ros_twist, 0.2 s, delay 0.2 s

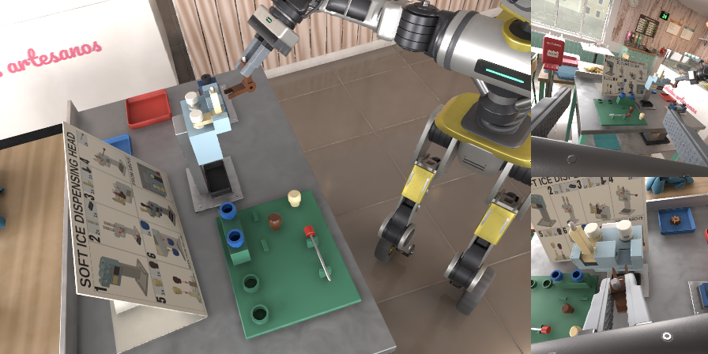R 417 -428 299, 74 -27 -62, -34 -94 0, 15. L 348 337 395, 59 -80 -7, -80 -60 8, 110. Camera 895 130 833, -41 -48 -78, -66 75 -11

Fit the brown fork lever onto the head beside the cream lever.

right_twist: {linear: {x: 0.026, y: -0.031, z: 0.000}, angular: {x: 0.00, y: -0.05, z: -0.07}}
right_gripper: {position: 0.000}
left_twist: {linear: {x: 0.000, y: 0.000, z: 0.000}, angular: {x: 0.00, y: 0.00, z: 0.00}}
left_gripper: {position: 0.110}
